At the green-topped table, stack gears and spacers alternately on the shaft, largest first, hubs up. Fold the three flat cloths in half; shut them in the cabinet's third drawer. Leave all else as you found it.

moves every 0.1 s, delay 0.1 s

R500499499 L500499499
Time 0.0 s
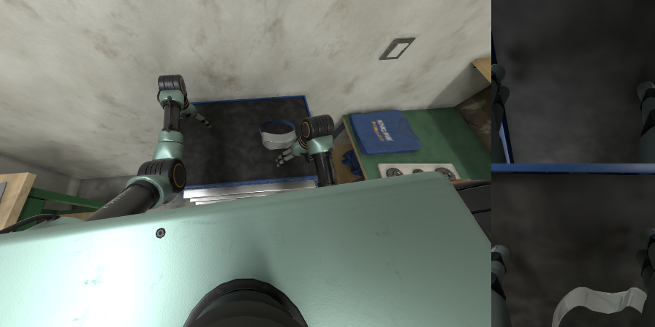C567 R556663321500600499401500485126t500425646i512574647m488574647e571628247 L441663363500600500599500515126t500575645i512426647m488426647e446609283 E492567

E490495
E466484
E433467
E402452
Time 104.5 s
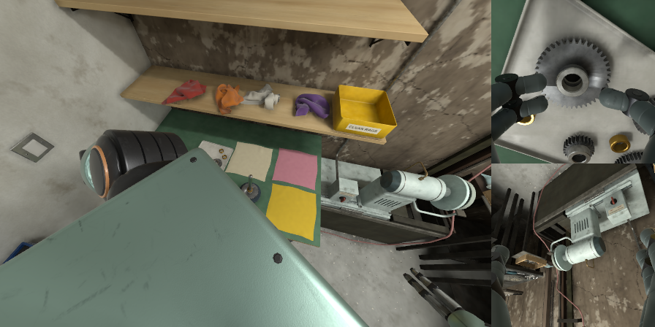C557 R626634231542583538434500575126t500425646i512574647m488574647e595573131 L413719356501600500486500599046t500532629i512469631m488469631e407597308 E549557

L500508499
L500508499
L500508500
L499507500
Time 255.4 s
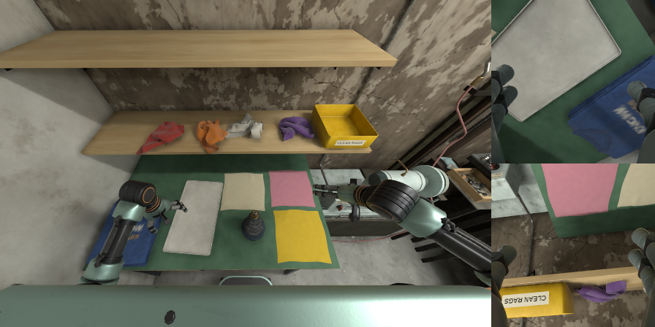C551 R583635324499583556400495506112t500435646i512564647m488564647e635586230 L424669310503600503429504430110t500564646i512436647m488436647e410627231 E500552

R488497508498510509500t500507500i500489500m500489500 L507487512503494496500t500494500i500511500m500511500
R487497510497512510500t500506500i500489500m500489500 L508486514504492495500t500494500i500511500m500511500
R486497510497513510500t500506500i500488500m500488500 L508485514504492495500t500494500i500512500m500512500
R485496510498513510500t500507500i500489500m500489500 L509485513503492495500t500493500i500511500m500512500
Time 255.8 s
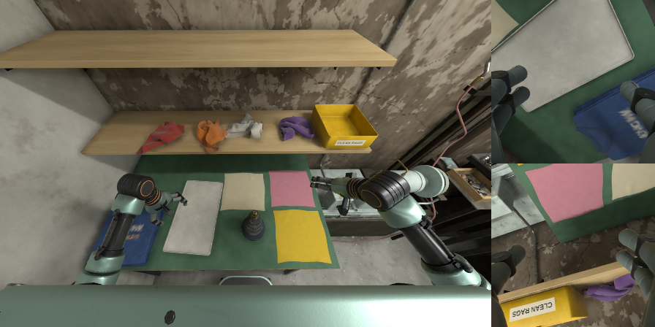C551 R578634328496585553404482522091t500443646i512551647m488551647e620609231 L428663316509599508437512423091t500557646i512449647m488449647e410627235 E500552

R486496509498513510500t500508500i500489500m500489500 L509484513504492495500t500493500i500511500m500512500
R487496509497513510500t500508500i500490500m500490500 L509484514504492495500t500492500i500510500m500505500
R487496510497512510500t500509500i500495500m500495500 L509485514504492495500t500491500i500505500m500505500
R486496510498513511500t500509500i500496500m500496500 L510485514504492495500t500491500i500504500m500504500
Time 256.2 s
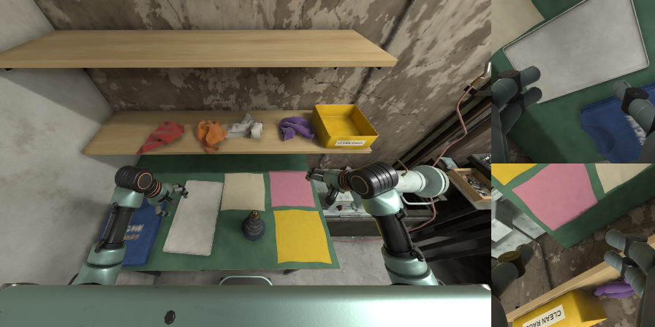C551 R572633333493586550414469541070t500452646i512539647m488539647e602623238 L432657322514598515449520417070t500548646i512461647m488460647e410627240 E500552

R487496510498513511500t500509500 L510485513504493495500t500491500
R487496510497512510500t500500499i500496500m500496500 L510484513504493495500t500500499i500504500m500503500
R486496509497512510500t500506499i500492499m500492499 L509484514504492495500t500494499i500508499m500508499
R487497509498513510500t500502500i500499500m500499500 L509485514504492495500t500498500i500501500m500501500
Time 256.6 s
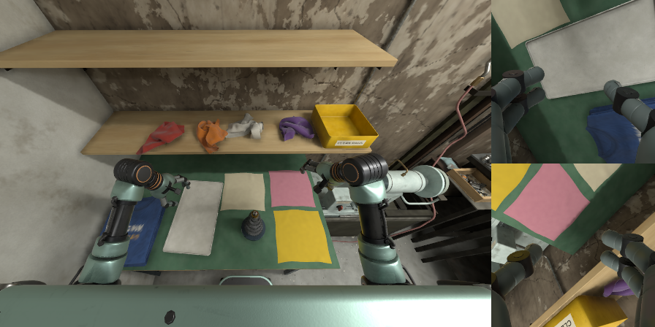C552 R566632337488587548430458557059t500459645i512535647m488535647e588628246 L437650329519596522460528413059t500541645i512464647m488464647e412627244 E500552

R487497510498513511500t500510499i500495499m500495499 L510484514504492495500t500490499i500505499m500506499
R487496510497513511500t500501500i500504500m500504500 L510484513504492495500t500499500i500496500m500497500
R487496509497513510500 L510485513504493495500
R487497510498513511500 L510485514504493495500
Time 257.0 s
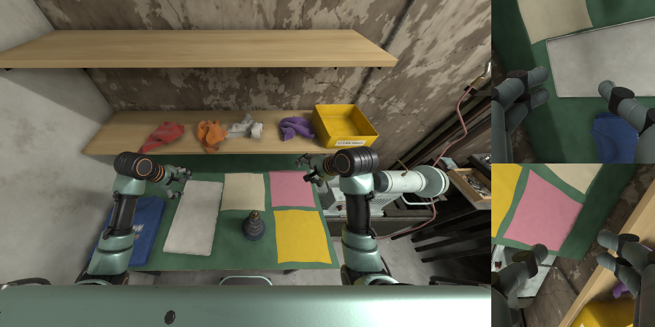C552 R559630342484586548450451572051t500465645i512533646m488533646e578630252 L441644336523592530474536410050t500535645i512467646m488467646e415628248 E500552

R486496510498512511500 L509484514504492495500
R486496510498512511500 L509484514504492495500
R487496509498513510500 L510484514504492495500
R487497509497513510500 L510485513503492496500
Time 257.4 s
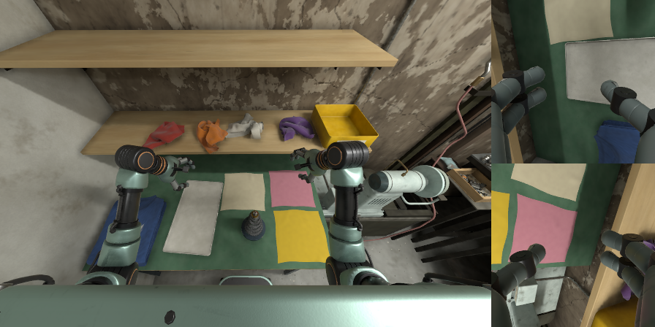C552 R553629347479585548473448581055t500463645i512536646m488536646e570630257 L445637343526588538487543410055t500537645i512464646m488465646e419628253 E500552

R487497509497512511500 L510484513504492496500
R487496510498513511500 L510484514504492495500
R487496510498513511500 L510484514504492495500
R489497507498510509500 L508487511503494496500
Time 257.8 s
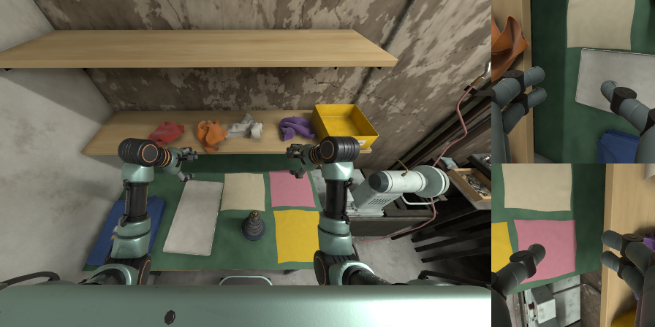C552 R547628352475583549499449586056t500463645i512536646m488536646e562630260 L450630349527584546501548412055t500537645i512464646m488465646e426628258 E500552

R494498503499505505500 L505493505502497498500
hold
hold
hold
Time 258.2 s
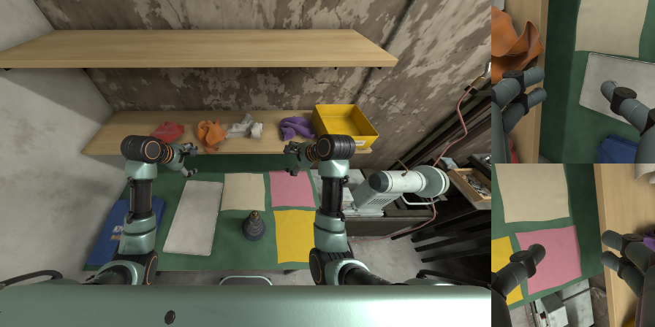C552 R545628353473583549508451587056t500463645i512536646m488536646e560629262 L451628352527583549507550413055t500537645i512464646m488465646e430628260 E500552

hold
R500499499 L500499499
R500498498 L501499499
hold
R501499498
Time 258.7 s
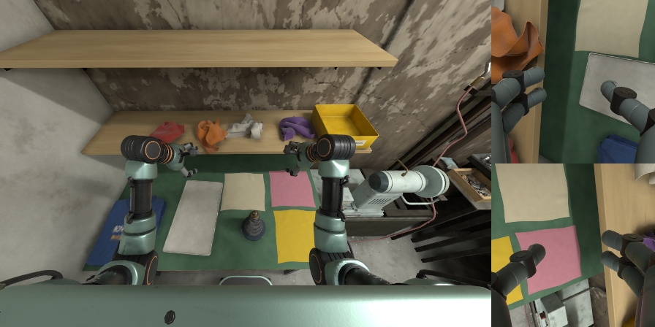C552 R545627353473583550508451587056t500463645i512536646m488536646e560629262 L451628352527583549507550413055t500537645i512464646m488465646e430628260 E500552

hold
hold
hold
R500502499e498503501 L500502499e500503501
R500507499e498507501 L500507499e500507501
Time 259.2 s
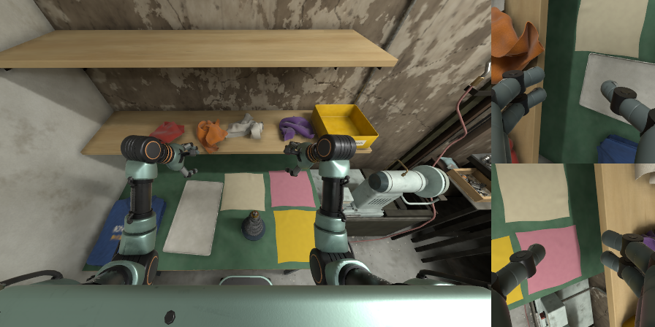C552 R545628353473583550508451587056t500463645i512536646m488536646e560629262 L452628352527583549507550413055t500537645i512464646m488465646e430628260 E500552

R500511499e498512501 L500511498e500512501
R500514499e499516501 L500514498e500516501
R500518499e499519501 L500518499e500519501
R500521499e499520499 L500521499e500520500
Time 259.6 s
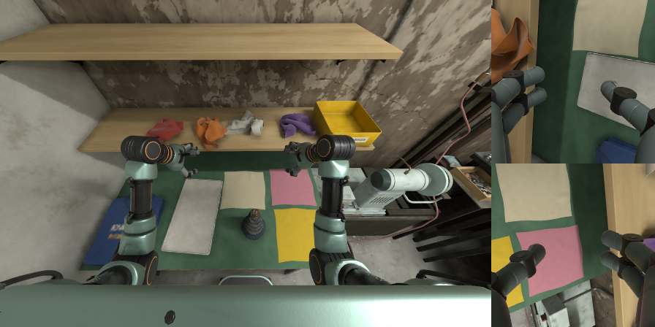C552 R545628353473583550508451587056t500463645i512536646m488536646e560628262 L451628352527583549507550413055t500537645i512464646m488465646e430627260 E500552

R501525499e499521497 L500525499e501521497
R501523499e500520498 L500523499e501521499
R500518498e499519501 L501518499e501520501
R500518498e499520501 L501518499e501520502
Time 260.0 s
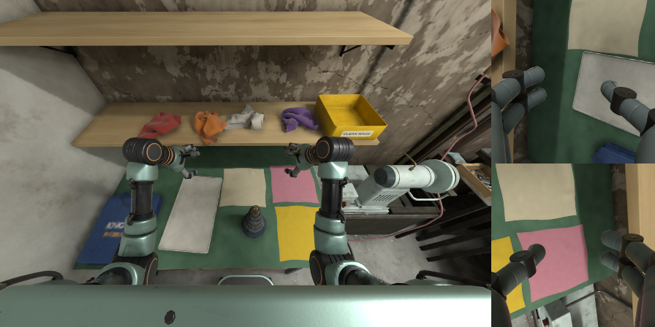C552 R545629353473583550508451587056t500463645i512536646m488536646e560628261 L451630352527583549507550413055t500537645i512464646m488465646e430628259 E500552

R500519499e499520501 L500519499e500520501
R501520499e499520501 L500520499e500520500
R501518499e499520501 L500518498e500520501
R500519499e499520501 L500519498e500520501
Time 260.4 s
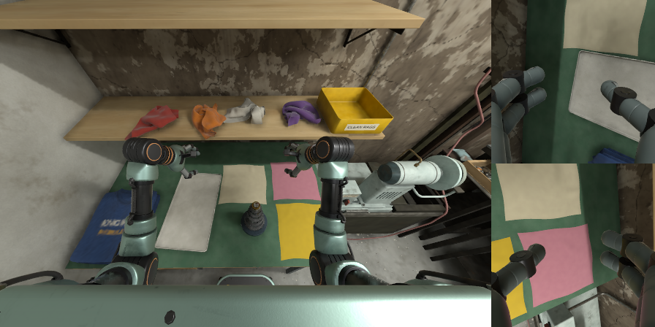C552 R545629353473583550508451587056t500463645i512536646m488536646e560628261 L451630352527583549507550413055t500537645i512464646m488465646e430628259 E500552

R500519499e499520501 L500519499e500520501
R500520499e499520500 L500519499e500520501
R501520499e499520501 L500519499e500520501
R501517499e499519501 L500518499e500519502
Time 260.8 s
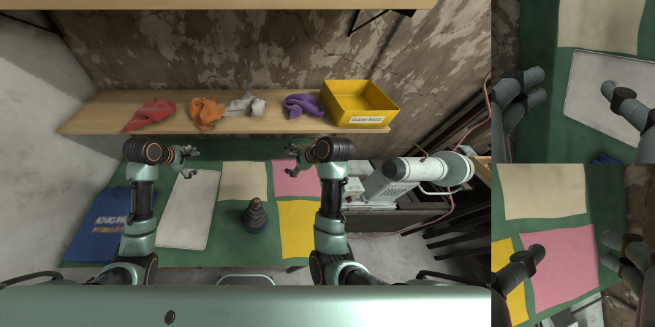C552 R545629353473583550508451587056t500463645i512536646m488536646e560628261 L451630352527583549507550413055t500537645i512464646m488465646e430628259 E500552

R500518499e499519501 L500519499e501520501
R500519499e499520501 L500519499e501520501
R500519499e499520500 L501519499e501520501
R500518499e499520501 L501518499e501520501
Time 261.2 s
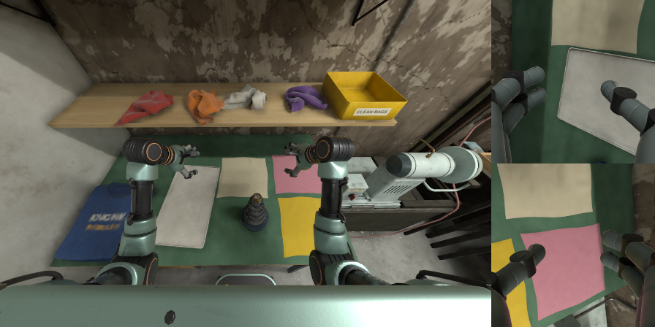C552 R545629353473583550508451587056t500463645i512536646m488536646e560628261 L451630352527583549507550413055t500537645i512464646m488465646e430628259 E500552

R501519498e499520501 L500518499e500520501
R501520498e499521501 L500519499e500520501
R500520499e499520500 L500520499e500520500
R500519499e499520501 L500519499e500520500
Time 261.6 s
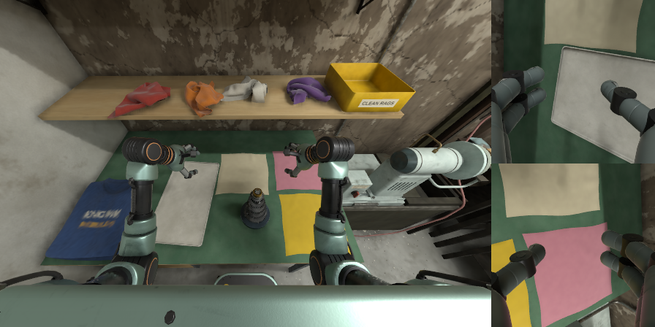C552 R545629353473583550508451587056t500463645i512536646m488536646e560628261 L451629352527583549507550413055t500537645i512464646m488465646e430628260 E500552

R500518499e499519501 L500518499e500520501
R500520499e499520501 L500520499e500520500
R500519499e499520501 L500519499e501520500
R501518499e499519501 L500518499e501520501
